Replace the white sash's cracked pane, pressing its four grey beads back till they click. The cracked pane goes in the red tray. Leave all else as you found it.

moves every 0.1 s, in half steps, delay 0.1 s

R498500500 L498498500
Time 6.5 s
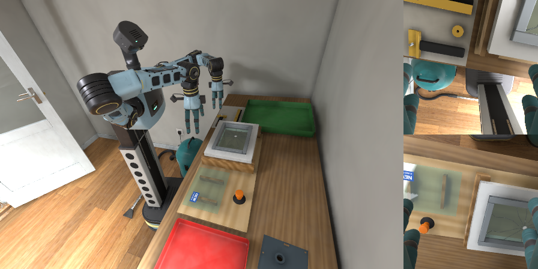C538 R480613421500600500517500599111t519434631i519566631m481566631r481434631e421550372 L509637506500600500483500401112t519566631i519434631m481434631r481566631e480591576

B504499494
B514496479
R500500498 L500500498 B527492461
B535489449
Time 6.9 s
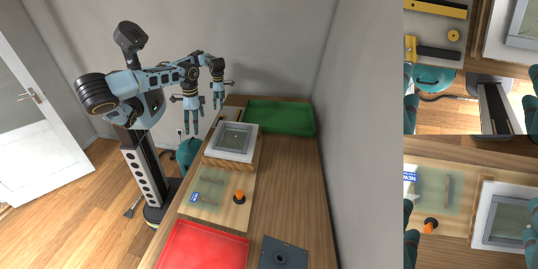C538 R480612417500600500520500598111t519434631i519566631m481566631r481434631e421550370 L513636501500600500479500402112t519566631i519434631m481434631r481566631e484591573

B535488449
B528491459
B515495478
hold
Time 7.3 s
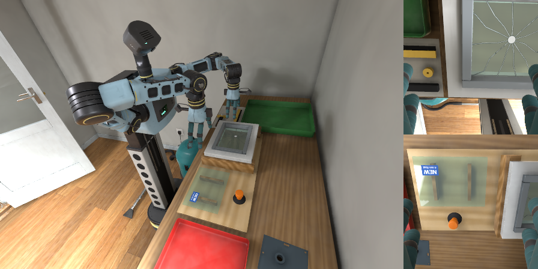C538 R486614397499600501533500594111t519434631i519566631m481566631r481434631e418550361 L529638476499600501467501406112t519566631i519434631m481434631r481566631e509591553

hold
hold
hold
hold
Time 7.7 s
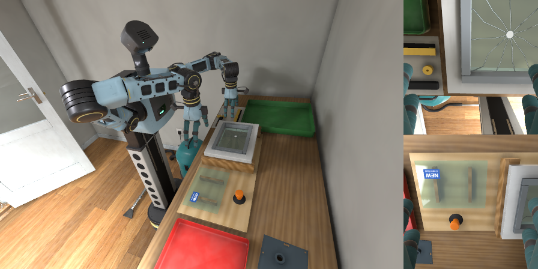C538 R482612400500600500533500594111t519434631i519566631m481566631r481434631e417550360 L526636479500600500467500406112t519566631i519434631m481434631r481566631e510591552

hold
hold
hold
hold
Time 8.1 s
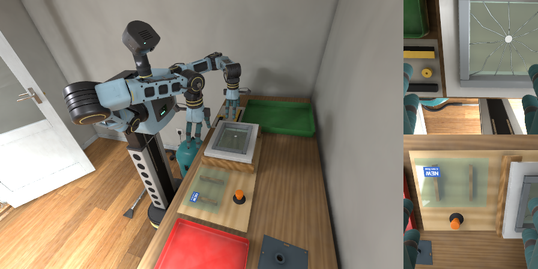C538 R484613398500600500534500594111t519434631i519566631m481566631r481434631e418550360 L528637477500600500467500406112t519566631i519434631m481434631r481566631e510591551

hold
hold
hold
hold
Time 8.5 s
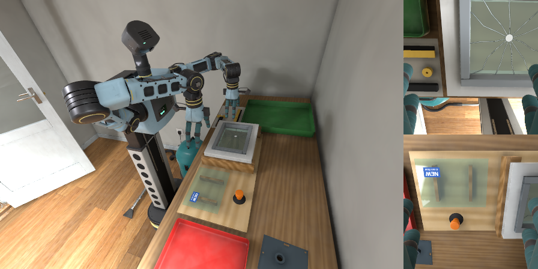C538 R484613398500600500533500594111t519434631i519566631m481566631r481434631e418550360 L528637477500600500467500406112t519566631i519434631m481434631r481566631e510591551

hold
R496494502502500498500
R498486502506500494500
R498478504511498491500
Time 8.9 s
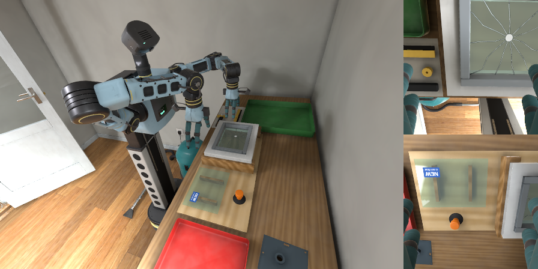C538 R484613398500600501533499594111t519434631i519566631m481566631r481434631e417550360 L527637478500600500467500406112t519566631i519434631m481434631r481566631e510591551

R496468504515498485500e472524476
R494458504517498481500e464534469
R490448503522496475500e454544465
R488438501526496472500e448552464
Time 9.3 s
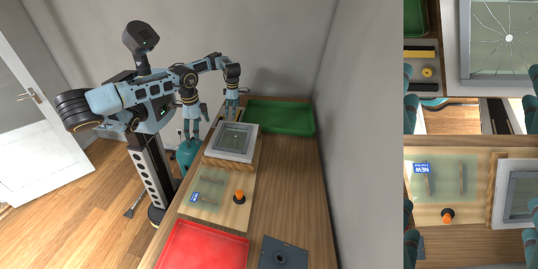C538 R484607399509599510532488594111t519434631i519566631m481566631r481434631e413553357 L527637477500600500467500406112t519566631i519434631m481434631r481566631e510591551

R484428499528496466500e440564462
R478420495531496462500e438578462
R470412492533494456500e434592463
R463406487535494450500e434606467
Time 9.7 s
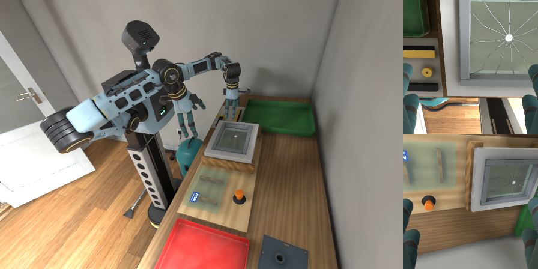C538 R481595399528592526525467591111t519434631i519566631m481566631r481434631e403564350 L527637477500600500467500406112t519566631i519434631m481434631r481566631e510591551

R453402481536494444500
R442402474536496440500
R442420464540504449500
R467466458554520480500
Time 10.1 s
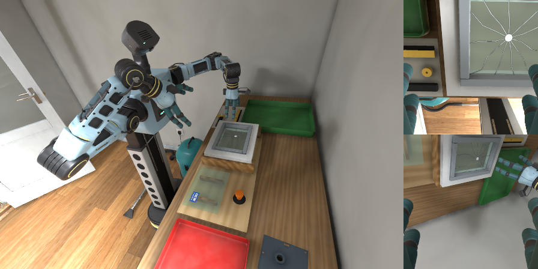C538 R474578396554571545508443581111t519434631i519566631m481566631r481434631e392583345 L527637477500600500467500406112t519566631i519434631m481434631r481566631e510591551

R499518460569534517500e502606500 Le502500498
R526554472579538546500e524594500
R541568493582534562500e542584499
R547572515578528567500e558576500
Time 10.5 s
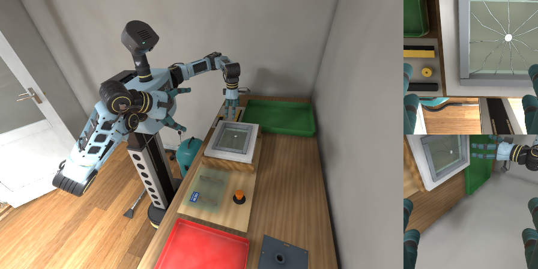C538 R474580389558555560526418550111t519434631i519566631m481566631r481434631e390603345 L527637477500600500467500406112t519566631i519434631m481434631r481566631e510591551

R550568533567522569500e572568501
R555564552555516568500e586556502
R557560570543512569500e602544505
R558556588531508570500e612528508
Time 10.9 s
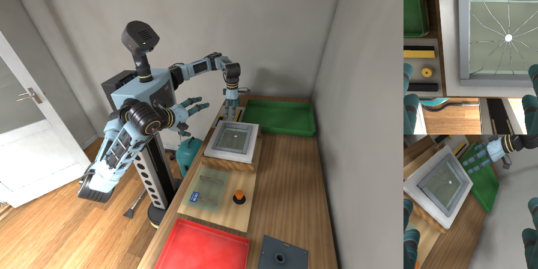C538 R483591395545550574563424513111t519434631i519566631m481566631r481434631e401616345 L527637477500600500467500406112t519566631i519434631m481434631r481566631e510591551

R553554606519504571500e620512510
R546554617505504569500e621496514
R536556623491504568500e621480518
R526560620480506563500e615464522
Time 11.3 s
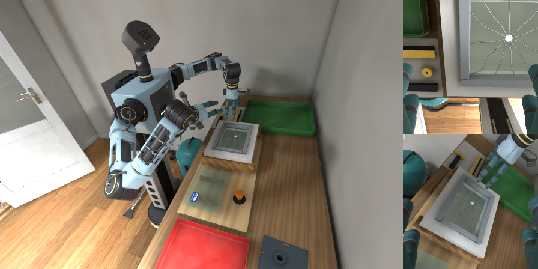C538 R491601413525557578589455504111t519434631i519566631m481566631r481434631e421619347 L527637477500600500467500406112t519566631i519434631m481434631r481566631e510591551

R514564613470510558500e607450525
R507568599460514551500e598440529
R502572582453518545500e588432530
R500574562449522539500e578426533
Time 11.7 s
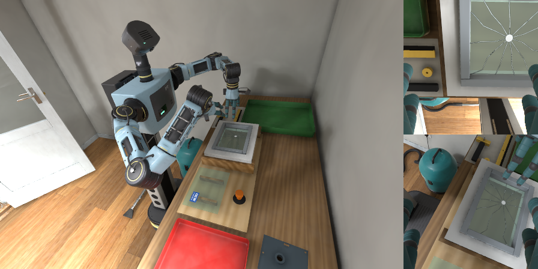C538 R494612431506575565599489504111t519434631i519566631m481566631r481434631e439612351 L527637477500600500467500406112t519566631i519434631m481434631r481566631e510591551

R499574542446524530500e566424535
R500570524444528522500e556424532
R501564508447528516500e544428531
R502558494449528511500e536434531
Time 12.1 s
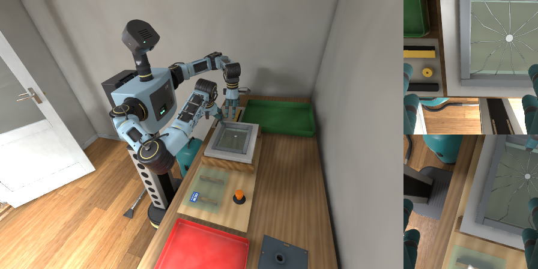C538 R494625438498592538599506491111t519434631i519566631m481566631r481434631e451599357 L527637478500600500467500406112t519566631i519434631m481434631r481566631e510591551

R503548482453528507500e528436530
R506542476458526503500e520444525
R506532474464522500500e515454521
R506524476472518498500e511462519
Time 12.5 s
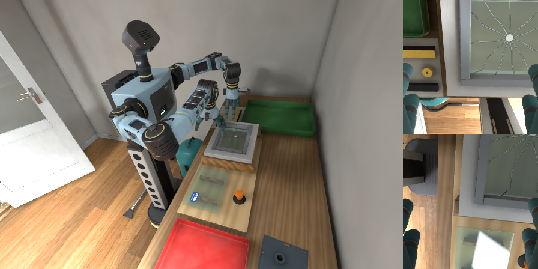C538 R495634435498599513596505473111t519434631i519566631m481566631r481434631e457589362 L527637478500600500467500406112t519566631i519434631m481434631r481566631e510591551

R503516482478512498500
R501510488486508499500
hold
R498500496498502498500
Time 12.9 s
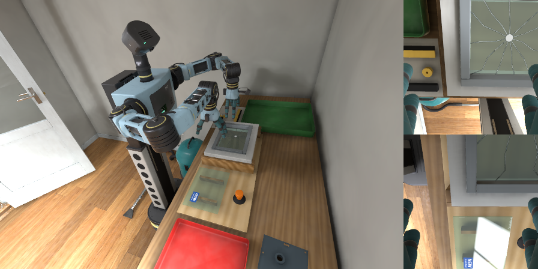C538 R496637432499600501594501466111t519434631i519566631m481566631r481434631e458583365 L527637478500600500467500406112t519566631i519434631m481434631r481566631e510591551

hold
hold
hold
hold
hold
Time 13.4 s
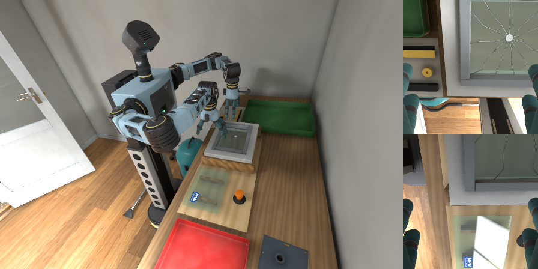C538 R496637431500600500594500466111t519434631i519566631m481566631r481434631e458583365 L527637478500600500467500406112t519566631i519434631m481434631r481566631e510591551

R496500502
R494498502
hold
R496498500
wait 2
R503510514t500511500i500490500m500490500r500510500 L502510500t500489500i500511500m500511500r500489500
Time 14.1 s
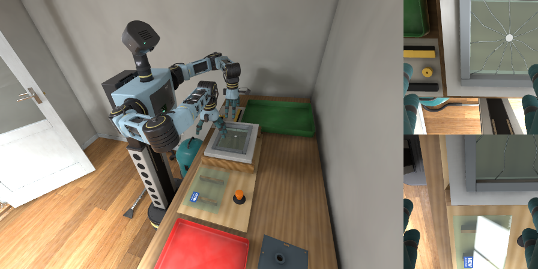C538 R496637431500600500594500466111t519434631i519566631m481566631r481434631e458583365 L527637478500600500467500406112t519566631i519434631m481434631r481566631e510591551

R510522531t500512500i500488500m500488500r500512500 L508524501t500488500i500512500m500512500r500488500
R520542558t500511500i500489500m500489500r500511500 L518546501t500489500i500511500m500511500r500488500
R529558580t500510499i500490499m500490499r500510499 L526564502t500489499i500510499m500510499r500489499
R534570593t500511500i500489500m500489500r500511500e560526582 L528576504t500489500i500511500m500511500r500489500
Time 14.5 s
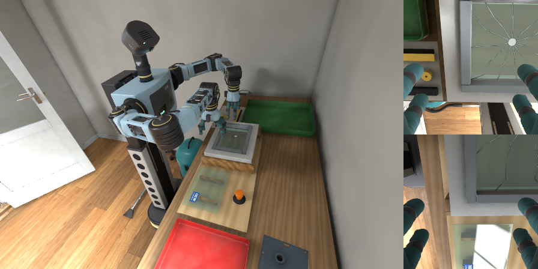C538 R498641437500600500594500466092t519446631i519555632m481555632r481445632e462584368 L529642478500600500467500406092t519554631i519445631m481445631r481554631e510593551

R532576594t500511500i500489500m500489500r500511500 L524580504498502500500t500488500i500511500m500511500r500489500
R523570572t500512500i500488500m500488500r500512500 L516566503t500488500i500512500m500512500r500488500
R513558545t500512500i500489500m500489500r500511500 L508550501t500488500i500511500m500511500r500488500
R503536520t500512500i500489500m500489500r500511500 L502528498t500488500i500511500m500511500r500488500
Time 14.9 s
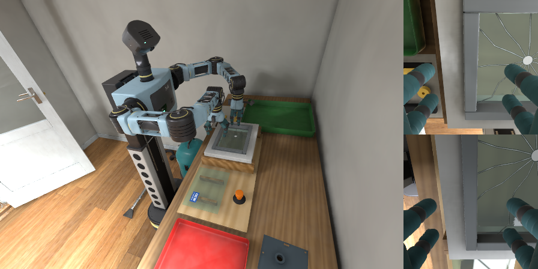C538 R503653452499600500594501466066t519460631i519542631m481542631r481458631e471589382 L534654478499600500466500406065t519539631i519458631m481458631r481542631e511597551

R500518506t500511500i500488500m500488500r500511500 L498512496500500498500t500489500i500512500m500512500r500488500
Rt500505500i500489500m500489500r500511500 L496502498t500495500i500511500m500511500r500495500
Rt500504500i500495500m500495500r500505500 Lt500496500i500505500m500505500r500495500
hold
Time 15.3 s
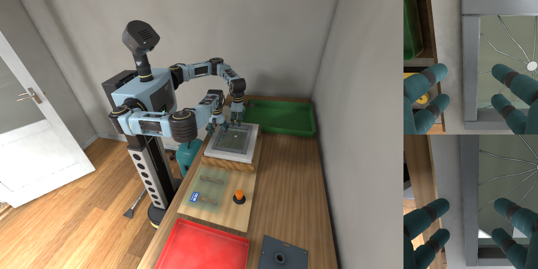C538 R504657453500600500594500466042t519471631i519530631m481530631r481470632e472592384 L534657478500600500466500406042t519529631i519470631m481470631r481531631e511599551

Rt500508499i500491498m500491498r500509498 Lt500492499i500509498m500509498r500488498
Rt500501500i500498500m500498500r500502500 Lt500499500i500502500m500502500r500498500
Ri500499500m500499500 Lt500501500i500501500m500501500r500499500
R496498496 L496496498
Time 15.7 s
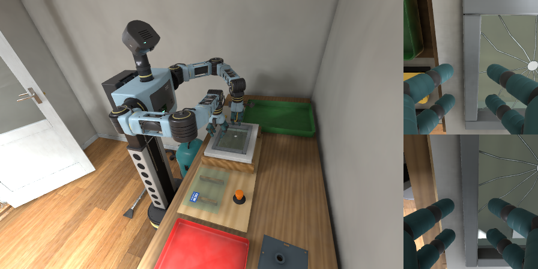C538 R504657453500600500594500466033t519475631i519525631m481525631r481475631e472592384 L534657478500600500466500406033t519524631i519475631m481475631r481525631e511599551

Rr500499500
hold
L496498498
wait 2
R498510500t500505500i500495500m500495500r500505500 L496510500t500495500i500505500m500505500r500495500
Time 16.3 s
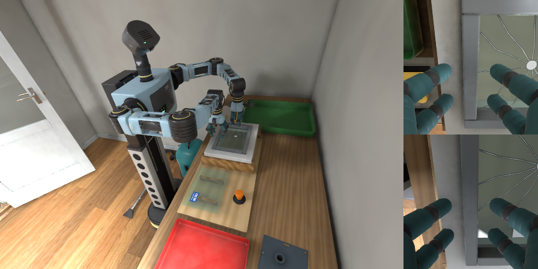C538 R504657453500600500594500466037t519473631i519527631m481527631r481473631e472592384 L534657478500600500466500406037t519527631i519473631m481473631r481526631e511599551

R498520500 L496520500
R498528500t500506500i500495500m500495500r500505500 L496528500t500495500i500505500m500505500r500495500
R496528500t500506500i500495500m500495500r500505500 L498528500t500495500i500505500m500505500r500495500
R498520500t500506500i500495500m500495500r500505500 L498520500t500495500i500505500m500505500r500495500
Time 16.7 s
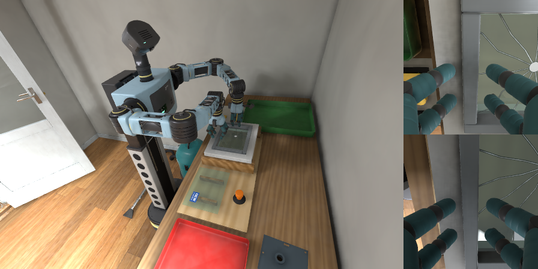C538 R504659453500600500594500466028t519478631i519523631m481523631r481477631e472593384 L534659478500600500466500406029t519522631i519477631m481477631r481522631e511600551

R498512500t500506500i500495500m500495500r500505500 L498512500t500495500i500505500m500505500r500495500
Rt500506500i500495500m500495500r500505500 Lt500495500i500505500m500505500r500495500
R496504498t500506500i500495500m500495500r500505500 L496504498t500495500i500505500m500505500r500495500
R498504498498500500500t500506500i500495500m500495500r500505500 Lt500499500i500505500m500505500r500495500
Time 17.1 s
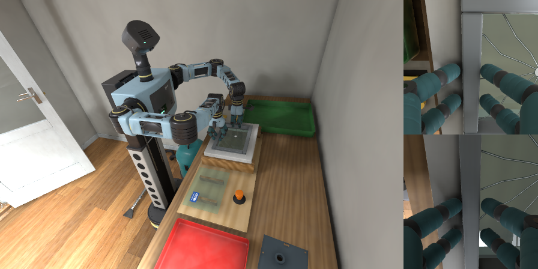C538 R504662453500600500594500466017t519484631i519518631m481518631r481483631e472594384 L534662478500600500466500406018t519517631i519482631m481482631r481517631e510601551

R500506498t500501500i500500499m500500499r500505500 Lt500501500i500505500m500505500r500500499
Rt500503499i500497499m500497499r500501500 Lt500499500i500501500m500501500r500498500
Rt500511495i500483493m500483493r500514494 L498506498t500489496i500514494m500514494r500485494
Rt500520491i500471486m500471486r500526486 L498508498t500480491i500526487m500526487r500472486
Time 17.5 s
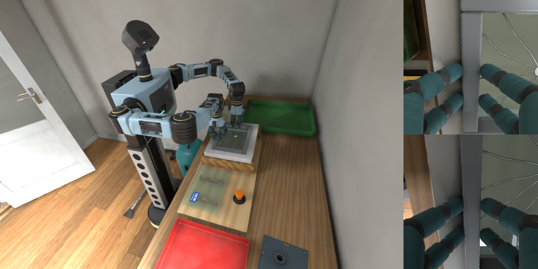C538 R503662453500600500594500466015t518486632i519517631m481517632r481486632e472594385 L534662478500600500466500406016t519517632i519484632m481484632r481517631e511601551

Rt500525486i500463478m500463478r500534478 Lt500475487i500535479m500534479r500464478
R498504496 L498510500
R498500498t500524487i500465479m500465479r500533479 L498514500r500466479
R498496498500500500500 L498518500i500533480
R500492498 L498520500t500477488m500532481
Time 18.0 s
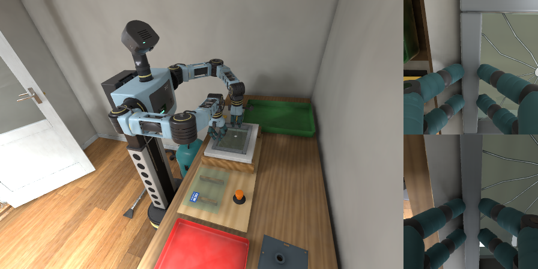C538 R503662453500600500594500466011t519488630i519515631m481515631r481487630e472595385 L534662478501600500466500406011t519514630i519486630m481486630r481514631e511601550

R500490498
R500488498
R500486498
R500494498
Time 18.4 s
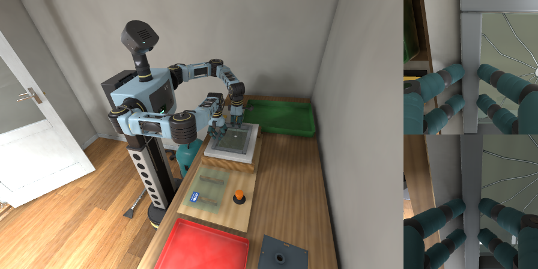C538 R503661453500600500594500466011t518488630i519515631m481515631r481487630e472594385 L534662478501600500466501406011t519514630i519486630m481486630r481514631e511601550

hold
hold
R500484498 L498514500
R498472500 L498510500
R490474503 L498504500
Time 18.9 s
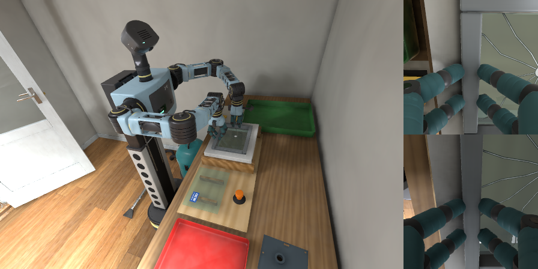C538 R503660453500600500594500466011t519488630i519515631m481515631r481487630e472594384 L534662478501600500466501406011t519514630i519486630m481486630r481514631e511601550

R478486506 L498500500
R467502510498500500500e500490502
R463510511 Le500496500
R469514510
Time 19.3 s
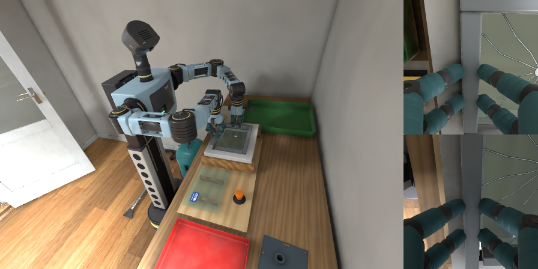C538 R501657454500600500594500466011t518488630i519515631m481515631r481487630e472592384 L534662478500600500466500406011t519514630i519486630m481486630r481514631e511601551

R482512505
R492514501
R496514500500500502500 L498498498
R498516498 L498494498
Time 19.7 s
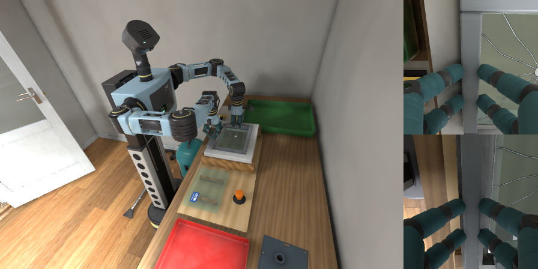C538 R497659455500600499594499466011t518488630i519515631m481515631r481487630e472591385 L534662478500600500466500406011t519514630i519486630m481486630r481514631e511600551

R498518498 L498492498
L498488498m500533480
L498486498
L498490500
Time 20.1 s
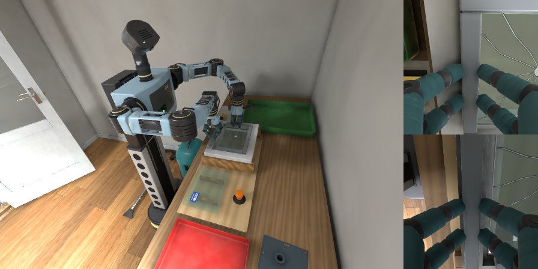C538 R497659455500600499594500466011t518488630i519515631m481515631r481487630e472592385 L534661478500600500466500406011t519513630i519486630m481486630r481513631e511600551

hold
L500498500
hold
hold
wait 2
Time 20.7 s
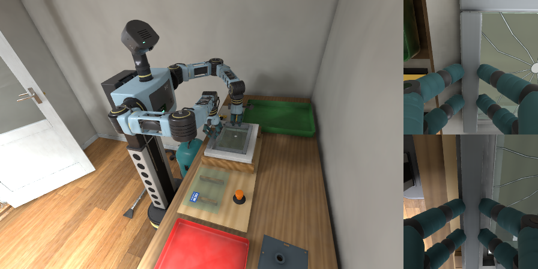C538 R497659455500600499594500466011t518488630i519515631m481515631r481487630e472592385 L533660478500600500466500406011t519513630i519486630m481486630r481513631e511600551

L502500500
hold
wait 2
R498512498t500521490i500468482m500468482r500530483 L500486500t500480490i500530483m500530483r500469482
R498508498t500518492i500473486m500473486r500525487 L500474502t500483492i500525487m500525487r500474486
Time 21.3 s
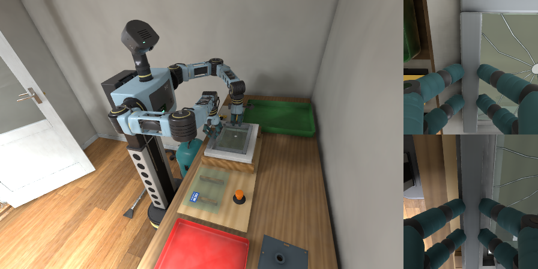C538 R497659455500600499594500466011t518488630i519515631m481515631r481487630e472592385 L534660478500600500466500406011t519513630i519486630m481486630r481513631e511600551

R498504498t500515494i500477489m500477489r500521490 L503474508t500486494i500522490m500521490r500478489
R498502498t500513495i500480491m500480491r500518492 L507486519t500488495i500519492m500519492r500481491
Rt500512495i500482492m500482492r500516492 L510502529502500500500t500489496i500517493m500517493r500483493
Rt500511495i500484493m500484493r500515493 L512510533t500490497i500515494m500515494r500485494
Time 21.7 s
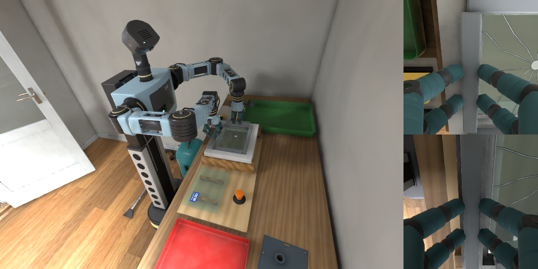C538 R498659455500600499594500466012t518487631i519515631m481515631r481487631e472592385 L535657480500600500466500406012t519514630i519485631m481485631r481514631e510599552

Rt500511496i500485494m500485494r500514494 L508514525t500491497i500514494m500514494r500486494
Rt500510496m500486494r500513494 L503514512r500487495
Rt500510497i500486495m500486495r500512495 Lt500491497i500513495m500513495
Rt500509497 Lt500492497r500488495
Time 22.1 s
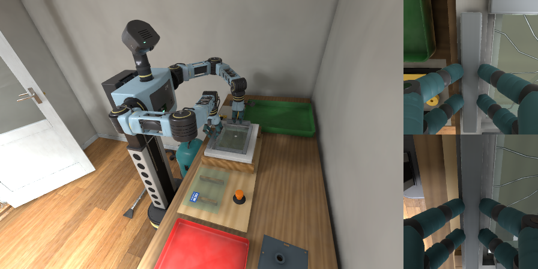C538 R498659455500600499594500466012t518487631i519516631m481515631r481486631e472592385 L536659484500600500466500406013t519514631i519485631m481485631r481514631e509599555

Ri500487495m500487495 Li500512495m500512495
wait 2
R496502500t500505499i500493498m500493498r500506498 Lt500496499i500506498m500506498r500494498
R498500500t500499500i500499500m500499500r500499500 L498500498t500501500i500501500m500501500r500501500
R498498500t500498500i500502500m500502500r500498500 L498498498t500502500i500498500m500498500r500502500
R498492498t500496500i500504500m500504500r500496500 L498492498t500504500i500496500m500496500r500504500
R498476498500498500500t500489500i500510500m500510500r500490500 L496476498t500511500i500489500m500489500r500511500
R498462494500494498500t500487500i500512500m500512500r500488500 L496460494500494500500t500512500i500489500m500488500r500512500
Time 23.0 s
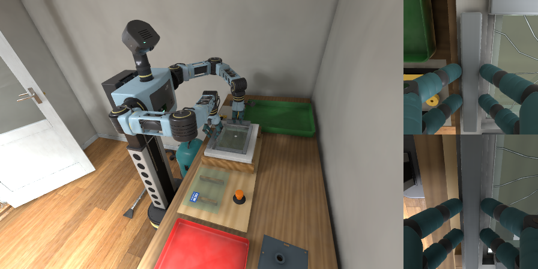C538 R498659455499600499594500466019t519484631i519519631m481518631r481483631e472592385 L536659484500600501466500406019t519517631i519482631m481482631r481517631e509599555

R505460482500474498500t500491500i500507500m500508500r500491500 L501458482500476500500t500508500i500492500m500492500r500509500
R514468469500454500500 L506468466500454500500r500504500
R523482457500438502500 L511482453500436500500
R527492452500430502500 L512492447500428500500
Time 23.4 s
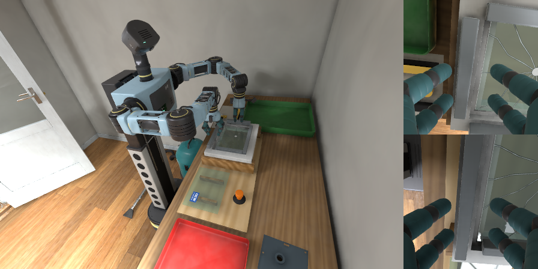C538 R499652452500600499598500482038t519473631i519527632m481528632r481473631e471589383 L537653481500600500481500402038t519527631i519473631m481473631r481527631e510597553

R527498452500426500500m500499500 L512498445500426500500e522496445
R525500452500426500500 L512500445500426498500
R525500452500426500500 L510500445500426498500
R525500452500426500500 L510500447500426498500
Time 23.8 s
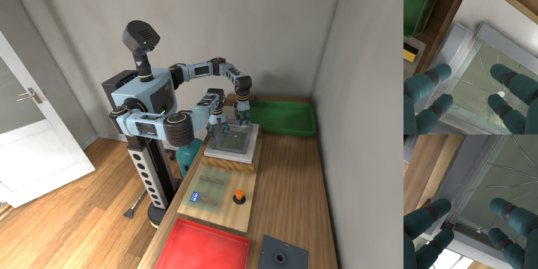C538 R504652444500600499597500524038t519473631i519527632m481527632r481473631e469590378 L540652472499600501524501403038t519527631i519473631m481473631r481527631e513597544

R525500452500424500500e487502479 L512500447500426498500
R525500452500424500500e487498481 L512500447500424498500
R525500452500424500500 L512500445498424498500
R525500452500426500500 L512500447498426498500
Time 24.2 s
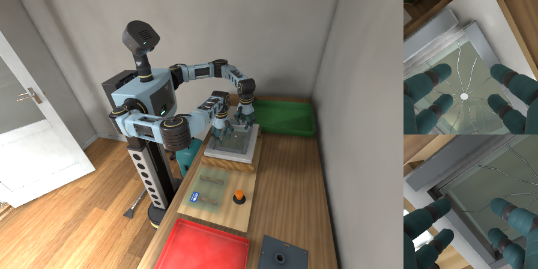C538 R509652436500600500577501563038t519473631i519527631m481527632r481473631e467591374 L542653463500600501563501422038t519527631i519473631m481473631r481527631e516597535

R525502454500428500500 L512500447498428500500
R525506456500432500500 L511506451500432500500
R518518465500446500500 L509518463500446500500
R512528477500462500500 L504528474500462498500
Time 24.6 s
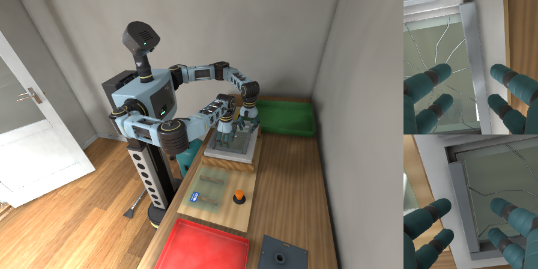C538 R514653429500600500546500589038t519473631i519527631m481527632r481473631e465592371 L545653454499600500589501455038t519527631i519473631m481473631r481527631e517598526

R505526488 L501526488
hold
hold
hold
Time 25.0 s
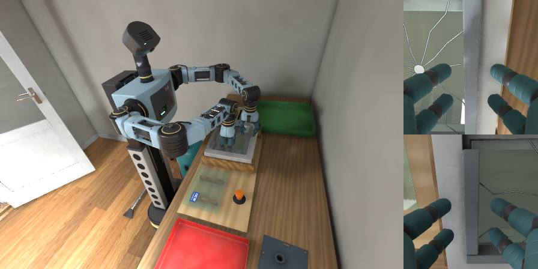C538 R515657426499600500534500594038t519473631i519527631m481527632r481473631e464594370 L546657451500600500594500466038t519527631i519473631m481473631r481527631e517600523

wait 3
R498498502 L496498502
hold
hold
R498500502
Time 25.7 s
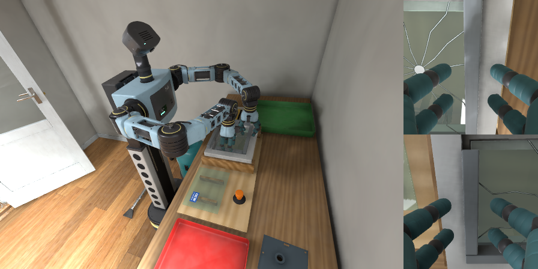C538 R515657427499600500534500594038t519473631i519527631m481527632r481473631e464594370 L545657452500600500594500466038t519527631i519473631m481473631r481527631e517600523

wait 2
R498510500t500505500i500494500m500494500r500505500 L498508500t500495500i500505500m500505500r500494500
R498520500 L500520500
R498526500t500506500i500494500m500494500r500505500 L500526500t500495500i500505500m500505500
R498526500t500506500i500494500m500494500r500505500 L500526500t500495500i500505500m500505500r500494500
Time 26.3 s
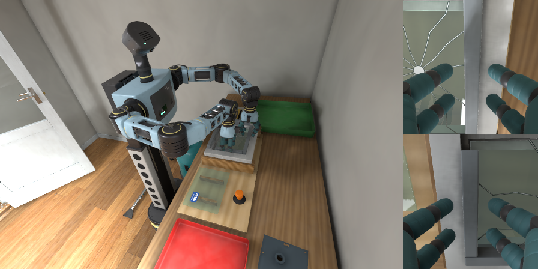C538 R515658427499600500534500594031t519476631i519524632m481523632r481476631e464595370 L545658451500600500594500465032t519524631i519476631m481476631r481524631e517600523

R498520500t500506500i500494500m500494500r500505500 L498518500t500495500i500505500m500505500r500494500
R498512500t500506500i500494500m500494500r500505500e502500502 L498512500t500495500i500505500m500505500r500494500
Rt500506500i500494500m500494500r500505500 Lt500495500i500505500m500505500r500494500
R498502502t500506500i500494500m500494500r500505500 Lt500495500i500505500m500505500r500494500
